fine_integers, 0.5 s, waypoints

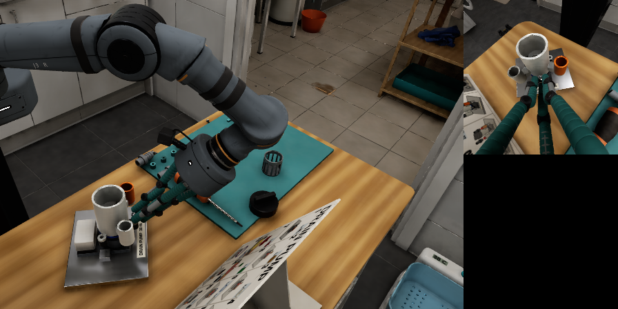R 462 194 88, -44 -57 -70, -90 25 36, 11. Base. Camera 878 -79 672, -46 60 -65, 74 67 8
46164,19424,8835,15456,-17703,1892,1109,0,0,0

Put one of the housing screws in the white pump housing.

46017,19347,7770,15477,-17702,1889,732,-6,4,0
